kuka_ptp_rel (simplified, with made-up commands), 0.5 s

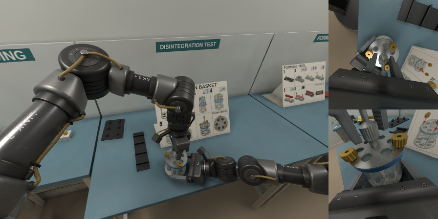R joints 64 39 -102 109 -4 -2 -120, 479 -16 16, 21 90 -39, 97 -22 0, 95. L joints 108 -3 -108 94 -70 16 117, 479 -12 113, 0 0 -100, 94 35 0, 34. Torso joints 753. Base. Camera 137 7 584, 80 7 -59, 9 -100 0

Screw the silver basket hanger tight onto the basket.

R: PTP_REL {A1 0.11, A2 0.06, A3 0.04, A4 0.12, A5 -0.08, A6 -0.02, A7 0.12}
R: GRIP(85.5)
L: PTP_REL {A1 1.43, A2 -0.57, A3 -2.10, A4 0.26, A5 2.41, A6 1.21, A7 -6.82}
L: GRIP(0.0)
SET_torso({t1 -1.2})
